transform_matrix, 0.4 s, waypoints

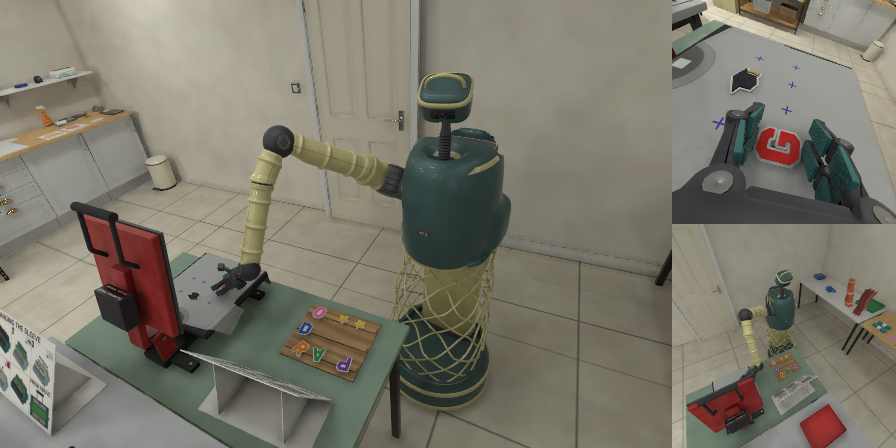R 747 -627 155, 14 -78 -61, -98 -18 0, 60. Base. Camera 1267 528 1149, -61 -57 -55, -62 78 -11
matrix: 0.109 -0.984 0.143 0.747 -0.596 -0.180 -0.782 -0.627 0.795 0.000 -0.606 0.155; gripper: 0.060
base: 0.000 0.000 0.000

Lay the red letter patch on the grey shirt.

matrix: 0.108 -0.984 0.143 0.748 -0.598 -0.179 -0.781 -0.627 0.794 -0.001 -0.608 0.154; gripper: 0.075
